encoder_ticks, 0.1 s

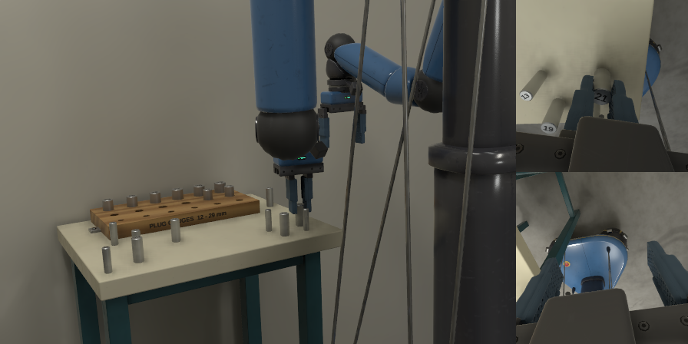R joints -4 17 96 0 -113 4, 525 -182 140, 0 0 -100, 0 -100 0, 94. L joints -32 -5 105 0 -100 20, 355 43 41, 0 0 -100, -20 -98 0, 20. Torso joints 807. Base. Camera -715 649 358, 89 -42 -19, -44 -90 -5
1999,2238,3141,2048,765,2097,94,1683,1991,3241,2049,913,2281,20,807,0,0,2048

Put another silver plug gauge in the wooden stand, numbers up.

1999,2238,3142,2048,764,2096,94,1683,1993,3268,2048,885,2282,0,807,0,0,2048
